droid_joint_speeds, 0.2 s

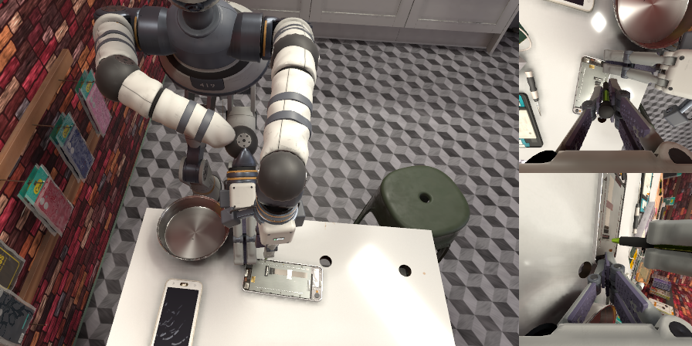R joints 138 -16 65 74 54 64 10, 579 156 23, 82 11 -56, 55 8 83, 0. L joints 154 1 7 37 -4 -87 106, 584 201 90, -1 -4 -100, -98 -22 2, 10. Torso joints 308. Camera 891 196 745, -59 -3 -81, -8 100 2

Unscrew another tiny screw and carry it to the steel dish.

[0.00, 0.00, 0.00, 0.00, 0.00, 0.00, 0.00, 1.00, 0.01, 0.09, 0.29, 0.04, -0.29, 0.02, -1.95, 1.00, 0.000]
